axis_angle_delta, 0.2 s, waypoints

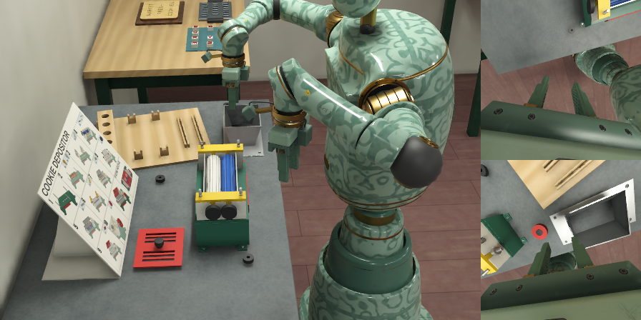R 390 -247 171, 2 8 -100, -24 -97 -8, 40. L 311 348 327, -1 1 -100, -52 -85 0, 42. Base. Camera 489 1486 1125, -5 -83 -56, -100 8 -2

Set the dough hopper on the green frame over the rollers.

right position: 0.1 0.0 0.0; rotation: -0.17 0.98 0.04 0.1
left position: 0.1 0.0 0.0; rotation: 0.28 -0.96 0.06 0.1
base: -0.1 1.3 -2.5
